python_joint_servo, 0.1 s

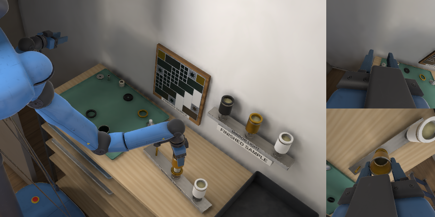R joints 41 28 83 2 -102 -10, 496 -568 167, 13 -8 -99, -51 -86 0, 57. L joints 8 -11 142 1 -60 -1, 518 272 360, 94 12 -32, 12 -99 0, 42. Torso joints 808. Base. Camera -368 -1126 1573, 54 42 -73, 68 -73 8
right.servo_j([0.715, 0.485, 1.454, 0.029, -1.787, -0.169])
right.gripper.move(0.057)
left.servo_j([0.137, -0.192, 2.486, 0.017, -1.044, -0.012])
left.gripper.move(0.042)
torso.move(0.808)
base.move(0.000, 0.000, 0.000)

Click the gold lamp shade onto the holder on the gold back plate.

right.servo_j([0.715, 0.484, 1.450, 0.029, -1.782, -0.169])
right.gripper.move(0.044)
left.servo_j([0.137, -0.192, 2.487, 0.017, -1.045, -0.013])
